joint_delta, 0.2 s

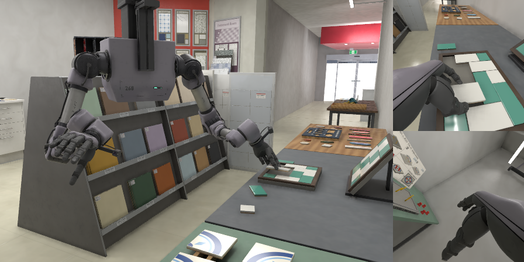R joints 0 20 126 147 55 -155, 546 -352 225, 57 -56 -61, 69 -8 72, 96, tips 15 -12 123, 26 105 124, 5 106 125, -16 106 122, -40 102 103. L joints -20 31 115 -9 -98 157, 324 526 54, 53 24 -81, 66 -72 22, 28, tips 15 -16 124, 23 -74 126, 5 -45 62, -12 -43 56, -28 -40 51. Torso joints 520. Base. Camera 1375 -436 467, -87 46 -18, 47 88 1

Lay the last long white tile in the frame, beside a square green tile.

L506498492507502496485t502488499i499513498m500500500r500500500l500500500 B500500500
